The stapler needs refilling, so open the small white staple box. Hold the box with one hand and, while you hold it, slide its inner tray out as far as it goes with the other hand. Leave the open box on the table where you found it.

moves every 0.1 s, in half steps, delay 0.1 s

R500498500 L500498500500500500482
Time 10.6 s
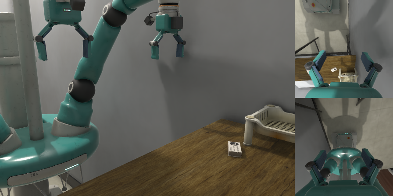C515 R453515400500600500422500437096e389483418 L518519452500600500578500563096e470482501

L502500489499498497500
L506506471497494493500
L512512444493488489500
L518520422490482485500
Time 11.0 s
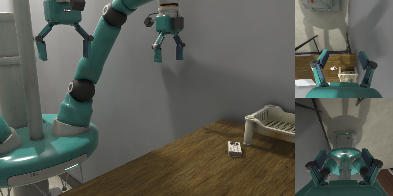C515 R453515400500600500422500437096e389484418 L520521445505600498574498567078e471482498

L522524413487480483500
L524524409486480480500
L523524411486480480500
L524526409486478480500
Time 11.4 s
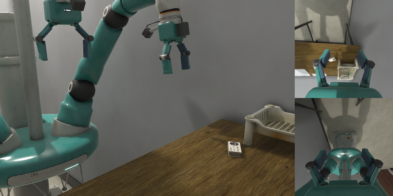C515 R453515400500600500422500437096e389484418 L525527426519598491563495577078e473485489

L525528410488478481500
L526528413488480481500
L528530414486480480500
L529532415486480480500
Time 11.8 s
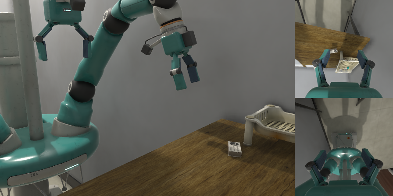C515 R453515400500600500422500437096e389484418 L530534407534593487549495587078e475490476

L531536416486480480500
L534538420486480480500
L537542426486480480500
L541548436488480481500
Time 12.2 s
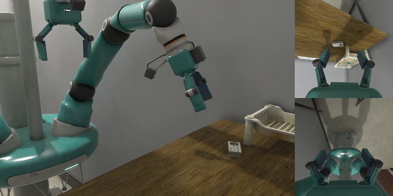C515 R453515400500600500422500437096e389484418 L538542390548586485535497594078e476499462

L536544454489484484500
L529534475493488489500
R498496503 L517516491494494494500
L507504497
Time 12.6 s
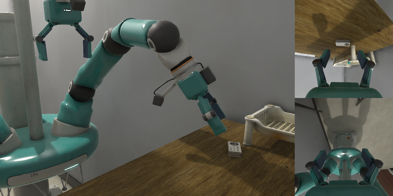C515 R453515400500600500422500437096e389484418 L544551383556581485526500597078e478506456

hold
L499498502501500498500
hold
hold
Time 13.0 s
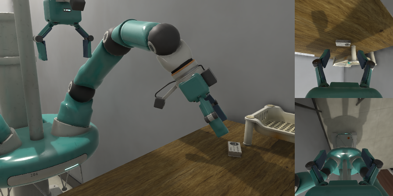C515 R453515400500600500422500437096e389483418 L544551383557581485526500597078e478506456

L507508497
L518526492
L527536490
L528536491500500500489
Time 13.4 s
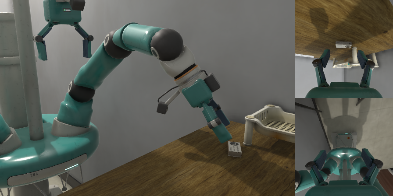C515 R453515400500600500422500437096e389483418 L547556382557581485526500597078e479510454

L520526493
L514518497
L507508500
hold
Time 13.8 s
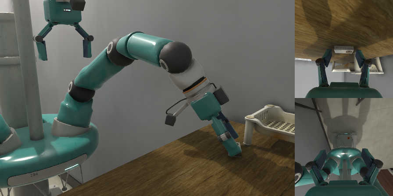C515 R453515400500600500422500437096e389483418 L551561381557581485526500597067e481514452

hold
L498496499500500500483
hold
hold
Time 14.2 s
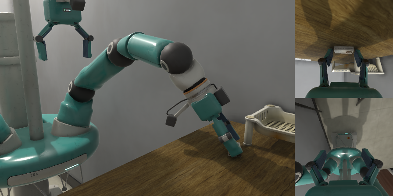C515 R453515400500600500422500437096e389483418 L551561381557581485526500597053e481514451

hold
hold
L499496502500500500496
hold
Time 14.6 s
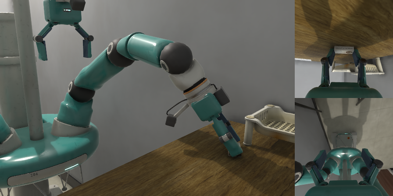C515 R453515400500600500422500437096e389483418 L551561381557581485526500597052e481514451

hold
hold
hold
hold
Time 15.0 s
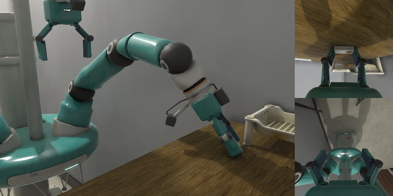C515 R453515400500600500422500437096e389483418 L551561381557581485526500597052e481514451

L499494502
hold
hold
hold
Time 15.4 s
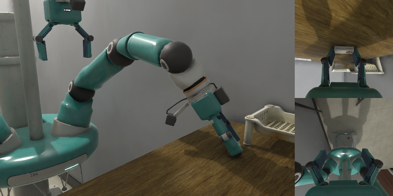C515 R453515400500600500422500437096e389483418 L551560381557581485526500597052e481514452

L495484501498494499500
L485472502498488499500
L470470508500480500500
L459480510500474500500
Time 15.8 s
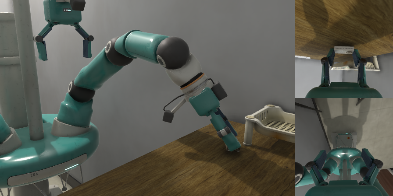C515 R453515400500600500422500437096e389483418 L548556382558581489518500598052e479513451

L457496509500472500500
L460508509502474501500
L471516506502480501500
L484518504500486500500
